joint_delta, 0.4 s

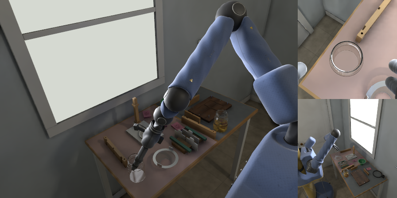R joints 138 -1 -101 124 -53 6 -85, 499 276 171, 35 26 -90, 59 -80 0, 128, tips 0 -76 176, 15 75 178, -15 74 179. Torso joints 462. Base. Camera -103 580 880, 72 -44 -53, -56 -83 -7

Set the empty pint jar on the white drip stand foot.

R486491491497502487498496t500504500i500496500m500498499 B500500500
